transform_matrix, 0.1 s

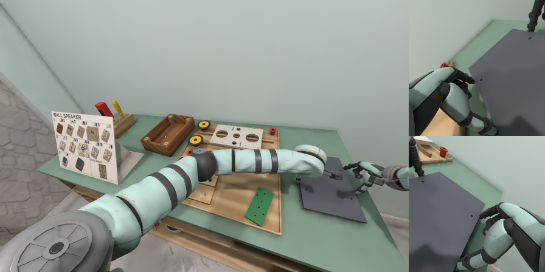R 681 -164 20, -4 24 -97, 97 24 2, 59, tips 10 -8 102, 13 90 103, 6 36 63. L 641 -7 20, 6 -10 -99, -96 -27 -3, 59, tips 10 9 102, 13 -88 104, 5 -37 63. Base. Head 34 29. Camera 193 50 526, 59 50 -64, 55 -83 -13
right matrix: -0.235 0.971 -0.040 0.681 0.940 0.238 0.244 -0.164 0.247 0.020 -0.969 0.020; gripper: 0.059; thumb: 0.010 -0.008 0.102; index: 0.013 0.090 0.103; middle: 0.006 0.036 0.063
left matrix: 0.267 -0.962 0.060 0.641 -0.957 -0.272 -0.100 -0.007 0.112 -0.030 -0.993 0.020; gripper: 0.059; thumb: 0.010 0.009 0.102; index: 0.013 -0.088 0.104; middle: 0.005 -0.037 0.063
base: 0.000 0.000 0.000
head: 0.599 0.501

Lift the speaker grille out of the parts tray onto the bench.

right matrix: -0.252 0.967 -0.041 0.679 0.934 0.254 0.249 -0.158 0.251 0.025 -0.968 0.012; gripper: 0.044; thumb: 0.017 -0.007 0.103; index: 0.020 0.084 0.106
left matrix: 0.257 -0.965 0.061 0.640 -0.959 -0.262 -0.106 -0.011 0.119 -0.032 -0.992 0.012; gripper: 0.056; thumb: 0.016 0.006 0.103; index: 0.018 -0.089 0.104; middle: 0.006 -0.036 0.063
